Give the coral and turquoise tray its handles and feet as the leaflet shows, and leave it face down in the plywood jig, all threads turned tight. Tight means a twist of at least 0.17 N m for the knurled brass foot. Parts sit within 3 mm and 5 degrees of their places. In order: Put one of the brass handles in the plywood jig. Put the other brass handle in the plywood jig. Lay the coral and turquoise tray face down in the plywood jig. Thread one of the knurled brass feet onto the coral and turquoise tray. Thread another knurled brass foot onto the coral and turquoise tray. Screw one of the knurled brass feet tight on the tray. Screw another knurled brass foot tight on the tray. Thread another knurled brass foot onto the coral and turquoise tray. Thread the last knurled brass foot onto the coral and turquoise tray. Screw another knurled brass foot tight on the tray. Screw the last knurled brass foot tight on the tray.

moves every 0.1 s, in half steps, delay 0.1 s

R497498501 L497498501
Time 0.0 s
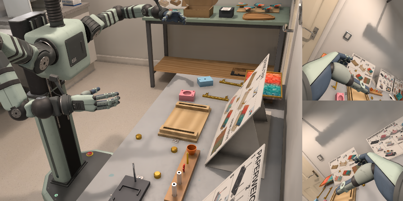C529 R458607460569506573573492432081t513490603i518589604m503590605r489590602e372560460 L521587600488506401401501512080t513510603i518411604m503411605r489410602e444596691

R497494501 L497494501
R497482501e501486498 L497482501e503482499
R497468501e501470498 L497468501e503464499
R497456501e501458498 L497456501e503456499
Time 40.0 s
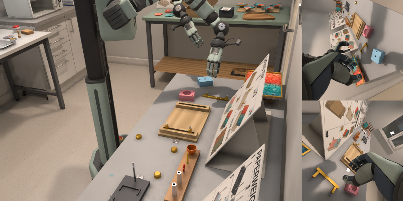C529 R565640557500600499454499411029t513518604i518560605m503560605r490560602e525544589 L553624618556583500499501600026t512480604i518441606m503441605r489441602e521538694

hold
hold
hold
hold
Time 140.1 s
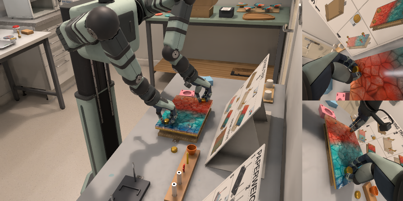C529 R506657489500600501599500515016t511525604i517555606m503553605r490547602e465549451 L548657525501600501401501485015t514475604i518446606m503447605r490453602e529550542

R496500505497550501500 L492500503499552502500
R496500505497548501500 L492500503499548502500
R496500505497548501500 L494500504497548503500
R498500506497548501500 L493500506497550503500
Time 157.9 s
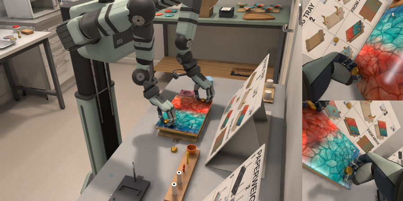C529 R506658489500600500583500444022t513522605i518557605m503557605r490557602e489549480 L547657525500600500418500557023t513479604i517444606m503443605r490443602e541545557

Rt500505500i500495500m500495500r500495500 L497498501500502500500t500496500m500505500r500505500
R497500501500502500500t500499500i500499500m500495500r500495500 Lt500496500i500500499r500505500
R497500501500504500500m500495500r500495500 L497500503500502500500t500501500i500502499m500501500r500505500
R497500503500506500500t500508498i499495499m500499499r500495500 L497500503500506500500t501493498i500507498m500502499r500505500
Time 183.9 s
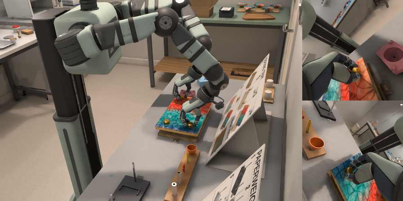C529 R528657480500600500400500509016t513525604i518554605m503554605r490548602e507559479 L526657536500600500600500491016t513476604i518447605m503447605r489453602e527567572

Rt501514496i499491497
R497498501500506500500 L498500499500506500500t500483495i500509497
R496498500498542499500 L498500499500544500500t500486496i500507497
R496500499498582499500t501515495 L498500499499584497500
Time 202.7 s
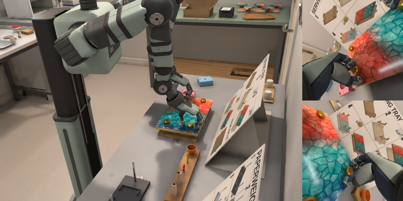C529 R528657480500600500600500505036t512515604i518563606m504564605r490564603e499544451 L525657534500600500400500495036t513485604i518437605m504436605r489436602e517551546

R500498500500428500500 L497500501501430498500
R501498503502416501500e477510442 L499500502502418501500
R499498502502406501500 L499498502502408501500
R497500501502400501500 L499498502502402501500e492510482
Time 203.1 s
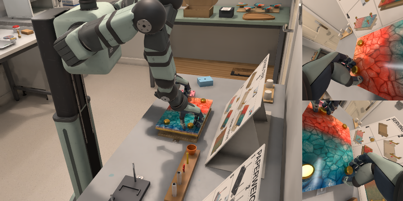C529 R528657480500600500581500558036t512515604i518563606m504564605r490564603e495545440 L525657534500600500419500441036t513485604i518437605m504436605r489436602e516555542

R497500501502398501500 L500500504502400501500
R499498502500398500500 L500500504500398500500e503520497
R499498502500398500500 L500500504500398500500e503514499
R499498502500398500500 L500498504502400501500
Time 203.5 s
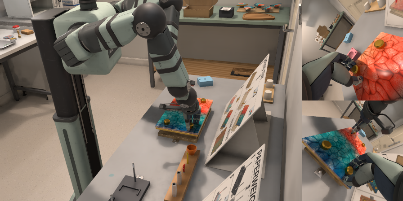C529 R528657480500600500518500598036t512515604i518563606m504564605r490564603e498548444 L526657534500600500483500401036t513485604i518437605m504436605r489436602e516557540

R497500501500398500500 L497498503502400501500e513520516
R497500501499398502500 L497498503502398501500e518516526
R497498503499398502500 L499498504500400500500
R499498504500398500500 L498498506500400500500
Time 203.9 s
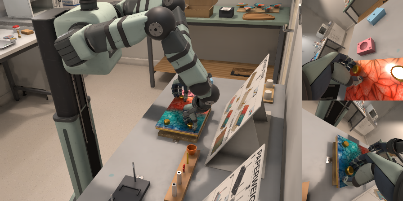C529 R528657479500600500443500582036t512515604i518563606m504564605r490564603e505554458 L526657534500600500557500418036t513485604i518437605m504436605r489436602e520562548

R498498506500398500500 L498500506500398500500
R499498504499398502500 L498498506502398501500
R499498504499416502500 L496498505502414501500
R497498503500456500500 L497498503500454500500
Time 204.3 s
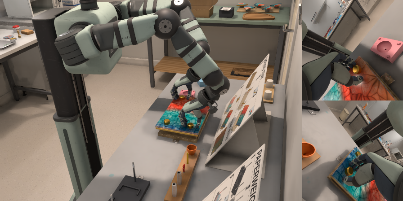C529 R529657480500600500402500520036t512515604i518563606m504564605r490564603e507559477 L526657535500600500598500480036t513485604i518437605m504436605r489436602e527569569

R496498499500488500500
L495498496500500500500
hold
hold
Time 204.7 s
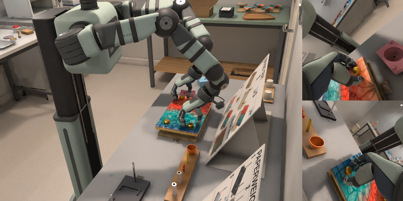C529 R528657480499600500400499508036t512515604i518563606m504564605r490564603e507559479 L526657535500600500600500492036t513485604i518437605m504436605r489436602e527570572

hold
hold
L497500501
hold
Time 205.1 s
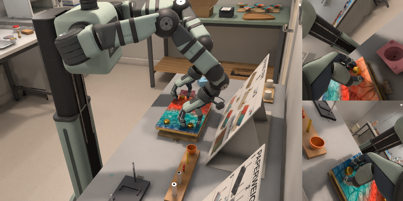C529 R528657480499600500400499509036t512515604i518563606m504564605r490564603e507559479 L526657536500600500600500492036t513485604i518437605m504436605r489436602e527570572

hold
hold
Rt500501500i500498500m500499500r500498500 L497498501t500499500i500501500m500501500r500501500
Rt500505500i500495500m500496500r500495500 L497498501500502500500t500495500i500505500m500504500r500505500
R496498500501502498500i500494500m500495500r500494500 Li500505500m500505500
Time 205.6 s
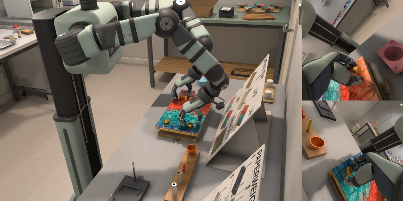C529 R528657480499600500400499509035t512515604i518562606m504563605r490563603e507559479 L526657536500600500600500491035t513485604i518437605m504436605r489437602e527570572

Rt500505500i500494500m500495500r500494500 L497498501500502500500t500495500i500505500m500505500r500505500
R497498501500502500500t500504500i500494500m500495500r500494500 Lt500496500i500506500m500505500r500505500
R497500501t500504500i500494500m500495500r500494500 L497498501500502500500t500496500i500505500m500505500r500505500
R498500499500502500500t500504500i500498500m500495500r500494500 Lt500496500i500506500m500505500r500505500
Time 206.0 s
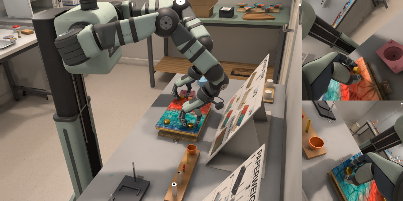C529 R528657480500600500401500510023t513521604i518556606m504557605r490555603e507559479 L526657536500600500599500490023t513479604i518444606m504443605r489443602e527569571

Rt500504500m500495500r500494500 L498500499500502500500t500496500i500501500m500505500r500505500
R498500499500504500500t500499500i500498499m499500500 L498500499500504500500t500501500m500505500r500505500
R498500499500506500500t501507498i499492498m500498499 L498500499500506500500t500496499i500505499m500501500r500505500
R498500499500514500500t501515495i499488496m500496498 L498500499500514500500t501488496i499510497m500502498
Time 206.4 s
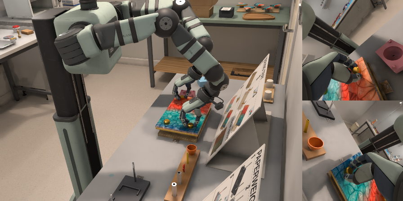C529 R528657480500600500401500513020t512522605i518555606m503554606r490549603e507559477 L526657536499600500599501487020t513478605i518445606m504447606r489449602e527569570

R498500499500530500500t502521493i499486496m501494498 L498500499499530497500t501483495i499512496m500503498
R498500499501562498500t501513496i499490497m500496498 L498500499499562497500t501486496
R497498501499592497500 L497500497500592500500e468464387
R496498499500606500500i499489497 L497498497500606500500t501485495m500504498
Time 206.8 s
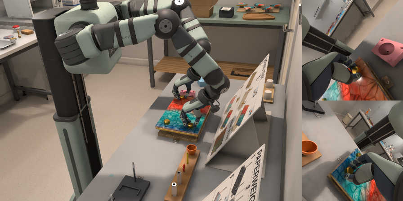C529 R528657480500600500411500546016t512525604i518554606m503554605r490549603e506557465 L526657536500600500589500454017t513476604i517446605m503447605r489452602e523564555

R496500499500608500500 L497498497498608499500t500483494i500513496m500505498
R497500501500608500500t502514495i500488496e470474414 L496500499498608499500t500481494i500515495
R497498501498608499500t503516495i499487496m501494498 L496500499498608499500t499482494e464472448
R497498501498608499500t503514496i499488496m501495499 L496500499498608499500e474480467
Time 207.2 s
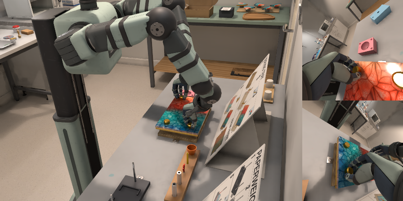C529 R528657480499600500473500596016t511525604i518553606m503554605r490549603e500550447 L526657535500600500527500404016t514475604i519446606m503447605r489452602e515556539

R499500502498608499500t503513497i499489497 L496500500498608499500e486484486
R499500502499608497500t504515495i499488496 L494500500497608501500e494486498
R497500501499608497500t503517494i499487495m500494497 L494500500497608501500e502490507
R497500501498608499500t503518493i499486495 L494502500497608501500e512496519
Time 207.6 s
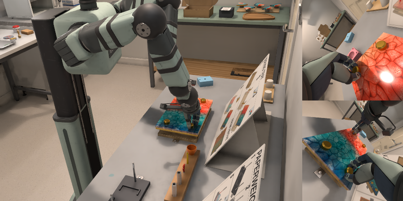C529 R528657480500600500553500585016t512525604i518554606m504554605r490549603e494546438 L526657535500600501448501414016t513475604i519446606m503446605r489452602e513553538

R497500501498604499500t503518494 L494500500497606501500e515498527
R497500501498590499500e517498534 L493500502496592500500
R497500501498574499500 L493500502496574500500
R498500499497566501500 L494500500497566501500
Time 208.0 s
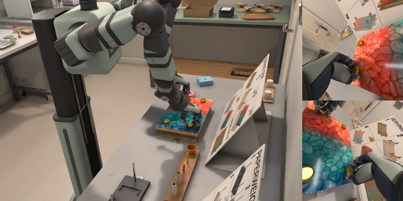C529 R528657480500600501596500528016t512525604i519554606m503554605r490549603e497545445 L526657535500600501404500471016t513475604i519446606m503446605r489452602e515551543

R498500499497560501500 L496500500497560501500
R497500501498556499500t502516494 L495500502497556501500
R497500501500554500500t502514496i498487496m501495499 L493500502497552501500e518482560
R498498499500552500500 L494502500497552501500
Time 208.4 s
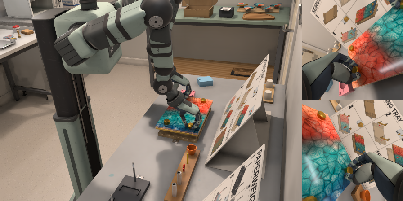C529 R528657481500600500599500485016t512525604i519554606m503554604r490549603e502546461 L525657535500600500401500516015t512475604i519447606m503446605r489452602e519548553

R498498499498552499500t503517494i499487495m500494498 L494500500499552502500
R497498501498552499500t503518494i499486495 L496500500499550502500t503483494i498514495m501507497
R497498501498550499500t502516495i499488496m500496498 L496500500497550501500
R498498499498550499500t502517494i499487496m501495498 L496498500497550501500
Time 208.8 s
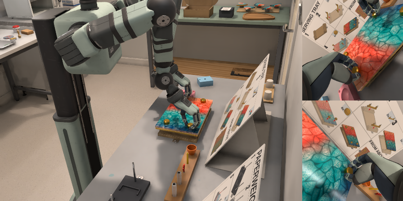C529 R528657481500600500586500449016t513525604i518553605m503553605r490549603e504549473 L525657535500600501414500551015t512475604i519447606m503446605r489452602e523547576

R498498499500554500500t502518494 L496500500497554501500
R498498499500568500500t502512497i500490497m500496499e507526522 L496500500497568501500
R498498499500582500500 L496498500497584501500
R498500499500594500500t502512496 L496498500497596501500
